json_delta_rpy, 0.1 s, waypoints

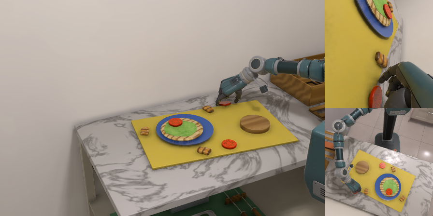R 704 -365 25, 36 -19 -91, 48 88 0, 49, tips 15 2 124, 15 89 125, 6 44 74, -10 40 66, -21 39 59. Base. Camera -253 973 920, 62 -61 -49, -71 -70 -1

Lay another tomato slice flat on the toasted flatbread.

{"arm": {"position": {"x": 13.0, "y": -5.9, "z": -10.6}, "rotation": {"roll": 0.0, "pitch": 0.1, "yaw": -0.6}, "grip": 0.47, "thumb": {"thumb_x": 0.0, "thumb_y": 4.1, "thumb_z": 0.2}, "index": {"index_x": 0.0, "index_y": -1.0, "index_z": 0.3}, "middle": {"middle_x": -0.1, "middle_y": -0.1, "middle_z": -0.1}, "ring": {"ring_x": -0.1, "ring_y": 0.0, "ring_z": 0.1}, "little": {"little_x": 0.3, "little_y": 0.0, "little_z": 0.1}}, "base": {"forward": -0.2, "left": 0.2, "turn_left": 0.0}}
